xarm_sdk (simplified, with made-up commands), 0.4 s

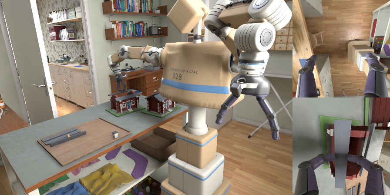R -29 -711 135, 6 37 -93, 14 92 37, 27, tips 0 -22 130, 0 22 131. L 408 391 319, 0 0 -100, 0 -100 0, 126, tips 0 75 146, 0 -74 147. Base. Camera 949 565 575, -67 -68 -30, -70 71 -5
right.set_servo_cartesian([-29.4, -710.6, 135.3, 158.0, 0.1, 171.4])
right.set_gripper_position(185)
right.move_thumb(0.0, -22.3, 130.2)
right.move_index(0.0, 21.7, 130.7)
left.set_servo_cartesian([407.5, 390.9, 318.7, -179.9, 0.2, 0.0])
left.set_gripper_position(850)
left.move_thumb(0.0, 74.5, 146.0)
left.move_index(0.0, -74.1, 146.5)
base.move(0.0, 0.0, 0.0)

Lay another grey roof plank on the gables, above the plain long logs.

right.set_servo_cartesian([-30.2, -711.3, 123.3, 157.9, 0.0, 171.2])
right.set_gripper_position(87)
right.move_thumb(0.0, -12.9, 125.5)
right.move_index(0.0, 7.3, 124.0)
left.set_servo_cartesian([407.5, 390.7, 318.8, -179.9, 0.1, 0.0])
base.move(-0.2, 0.0, 0.0)
